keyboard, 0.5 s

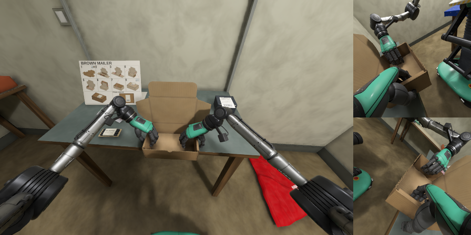R 76 481 345, 1 100 1, -100 1 4, 70, tips 15 4 125, 21 89 125, 4 89 125, -12 90 121, -28 90 109. L -146 464 344, 1 98 -21, -100 3 9, 11, tips 15 -43 122, 21 -69 124, 4 -70 123, -12 -70 121, -27 -71 109. Base. Camera 1299, 0 66 75, 100 1 0

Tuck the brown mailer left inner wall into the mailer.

R> z8 L> r1 s1 x11 thumb 1 -3 -2 index 0 3 -1 middle 0 3 -1 ring 0 4 0 little 0 2 0
